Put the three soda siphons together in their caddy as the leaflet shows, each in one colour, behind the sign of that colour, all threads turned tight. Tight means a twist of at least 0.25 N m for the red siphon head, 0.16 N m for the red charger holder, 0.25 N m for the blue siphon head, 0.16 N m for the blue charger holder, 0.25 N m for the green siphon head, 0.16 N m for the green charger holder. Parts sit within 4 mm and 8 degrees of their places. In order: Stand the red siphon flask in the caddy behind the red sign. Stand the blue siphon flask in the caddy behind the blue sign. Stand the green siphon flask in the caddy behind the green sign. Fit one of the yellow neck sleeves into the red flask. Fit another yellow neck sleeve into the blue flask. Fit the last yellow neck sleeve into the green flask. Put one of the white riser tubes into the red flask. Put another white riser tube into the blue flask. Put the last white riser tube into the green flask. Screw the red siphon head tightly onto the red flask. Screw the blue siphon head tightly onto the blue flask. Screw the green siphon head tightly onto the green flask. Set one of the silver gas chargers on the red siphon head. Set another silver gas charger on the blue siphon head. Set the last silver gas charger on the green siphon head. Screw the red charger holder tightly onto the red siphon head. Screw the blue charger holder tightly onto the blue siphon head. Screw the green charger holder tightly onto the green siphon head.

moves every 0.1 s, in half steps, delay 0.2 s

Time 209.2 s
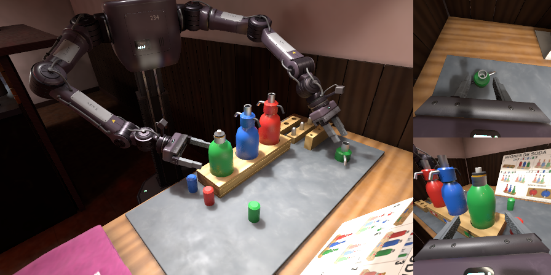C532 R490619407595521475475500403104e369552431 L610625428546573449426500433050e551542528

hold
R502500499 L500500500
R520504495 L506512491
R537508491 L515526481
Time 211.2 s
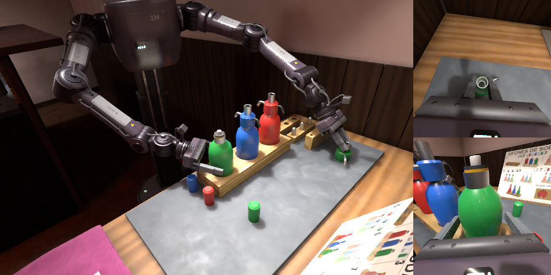C532 R506622403595521475475500403103e384558433 L615632423546573450426500432024e545548515

hold
L495492503500502498500
L493470502500506498500
L492442500500512500500
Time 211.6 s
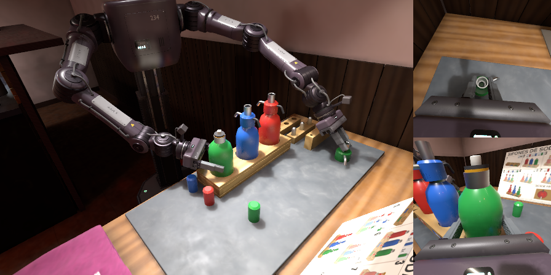C532 R506622403595521475475500403079e384558433 L615632423546573450426500432024e545548515

L486416499500520502500
L476400496500528500500
L465396493500532500500e522444530
L455400489500536500500e515450522
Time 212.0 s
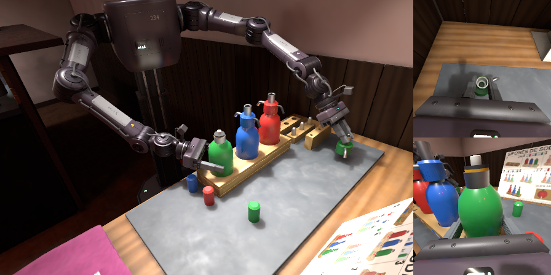C532 R506622403595521475475500403079e384558433 L614621422541573446420500440024e549542522

L446410487500538500500e507458520
L437420487500538500500
L433430488500536500500
L427436486500536500500
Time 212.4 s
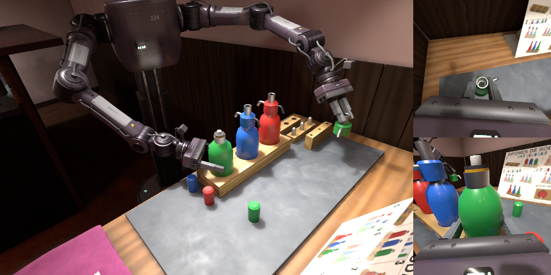C532 R506622403595521475475500403079e384558433 L605600420526573437407500463024e554530530

L421444485500538500500
L417450486500538500500
L415456487500536502500
L413460487500536502500
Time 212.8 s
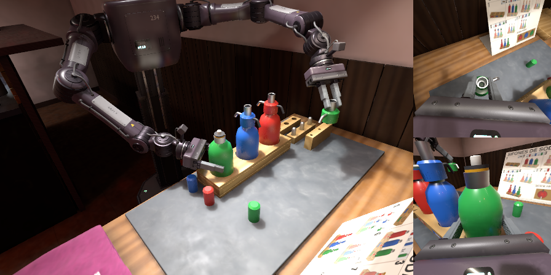C532 R506622403595521475475500403079e384558433 L589586417507573432400501490024e554524533

L410464488500536500500
L408468490500536500500
L406472489500538500500
L406478489500538500500
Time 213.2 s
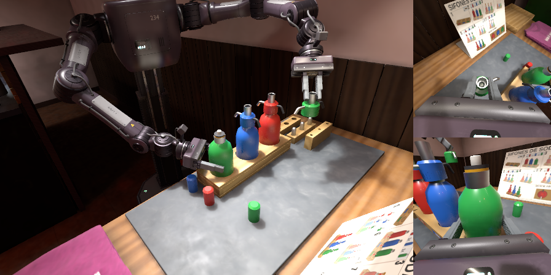C532 R506622403595521475475500403079e384558433 L570578414488573433402500518024e554521533

L407482492500536500500
L409484492500536500500
L411486495500536500500e485484461
L413490495500536500500e481480458
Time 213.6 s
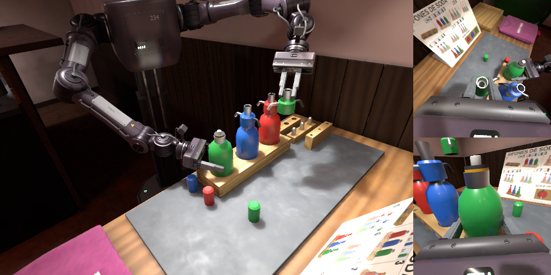C532 R506622403595521475475500403079e384558433 L550573411469573439411500545024e553518528

L417494496500536500500e480484456
L422498498500536500500e477492451
L430502499500536500500
L438506501500536500500
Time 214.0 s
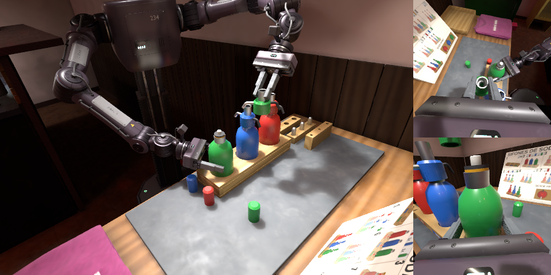C532 R506622403595521475475500403079e384559433 L531571409453573451427500569024e549514521

L450510502500536500500
L462514503500534500500
L476516505500526500500
L488512505500516500500
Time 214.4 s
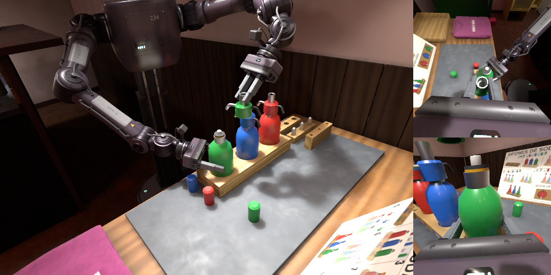C532 R506622403595520475475500403079e384559433 L518573409441573466449500586024e544512511

L495506505500508500500
hold
hold
hold
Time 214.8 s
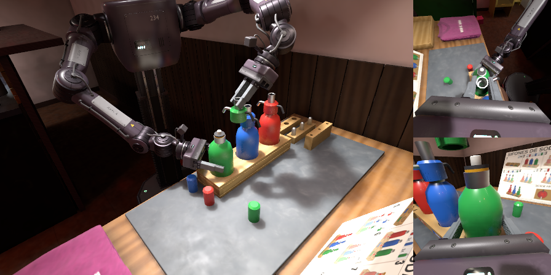C532 R506622403595520475475500403079e384558433 L515576409437573474462500593024e540512505

hold
L497498503
L497500505
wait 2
L496498501
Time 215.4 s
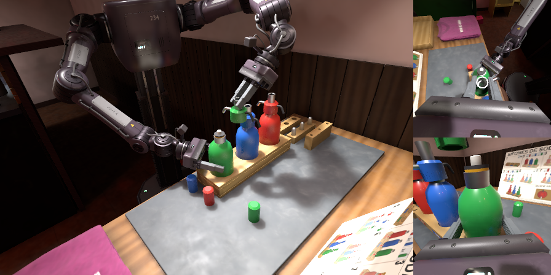C532 R506622403595520475475500403079e384558433 L515576409437573474462500593024e541512506

L479502495
L460506488
L448506483
L445506480498500500500
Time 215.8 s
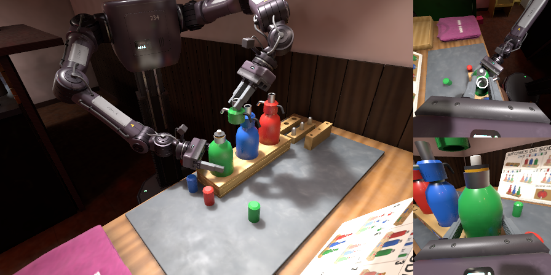C532 R506622403595520475475500403079e384558433 L512577408437573474462500593024e540512505

L449508481
L458506486
L475504494
L492506500
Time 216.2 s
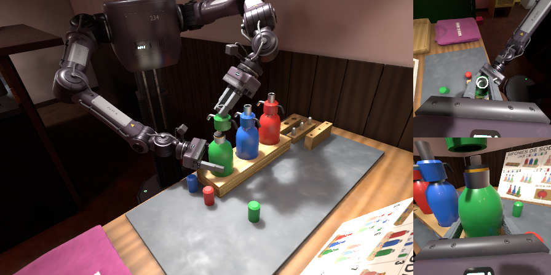C532 R506622403595521475475500403079e384558433 L501579404437573474462500593024e538514502

L497508503
L499510504
L499516504
L498520501
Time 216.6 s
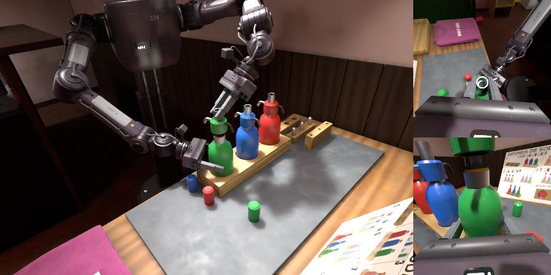C532 R506622403595521475475500403079e384558433 L499581403437573474462500593024e537515500

L498518501
L497514503
L497508503
hold
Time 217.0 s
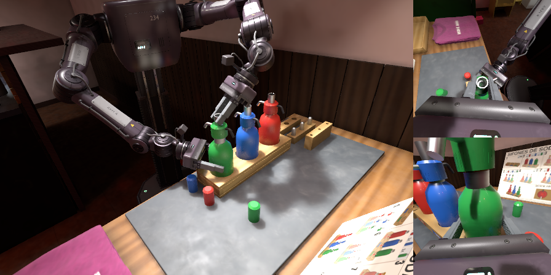C532 R506622403595521475475500403079e384558433 L500585403437573474462500593024e537518500

L498500501
hold
R498498501500500500500 L499498504
hold
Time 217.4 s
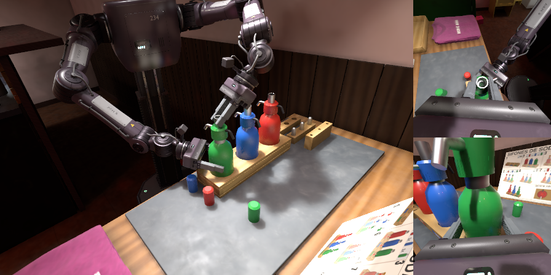C532 R506622403595521475475500403079e384558433 L500586403437573474462500593024e537518500

L497496503
L497498503
L497502503500500500526
hold
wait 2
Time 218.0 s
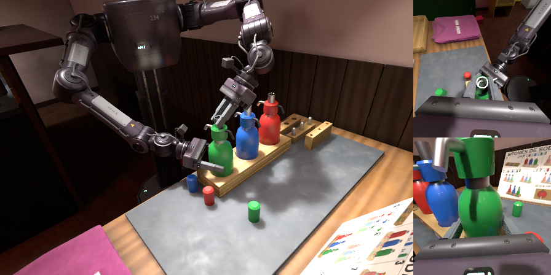C532 R506622403595521475475500403079e384558433 L500587403437573474462500593024e537518500

hold
hold
L499498504500500498500
L499500504504500493500
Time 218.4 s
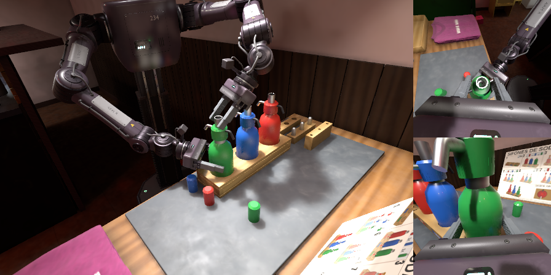C532 R506622403595521475475500403079e384558433 L499587403437573474462500593050e537519500

L498500501505500487500
L500500502507500481500
L501502504507500479500
L500500502507500479500
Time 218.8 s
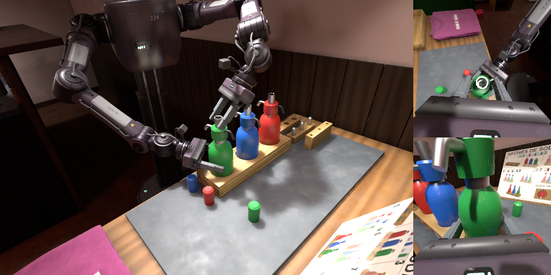C532 R506623403595521475475500403079e384558433 L500588403442578476462500593050e535517498

L500500502510500478500
L500500502510500478500
L501500504507500479500
L501500504507500479500
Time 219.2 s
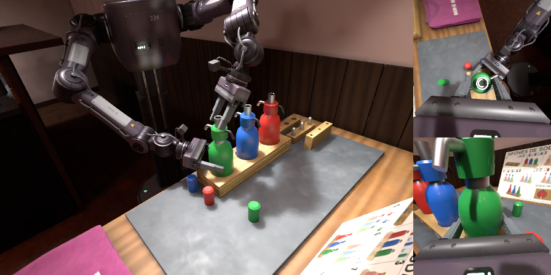C532 R506623403595521475475500403079e384558433 L500588403456588482462500593050e530511494

L501500504510500478500
L501500504510500478500
L501498504507500479500
L501500504507500479500
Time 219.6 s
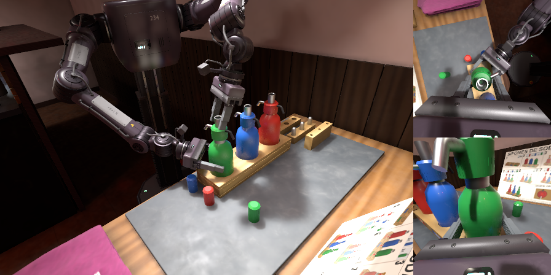C532 R506622403595521475475500403079e384558433 L501588403471595488462500593050e522507489

L501500504509500480500
L501498504509500480500
L501498504509500480500
L501500506507500481500
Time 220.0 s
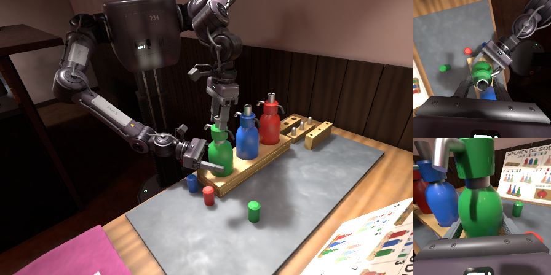C532 R506622403595521475475500403079e384558433 L501589403484599494462500593050e512504485

L501498506506492483500
L503498505504456491500
L499500504500418498500
L501502506500400500500
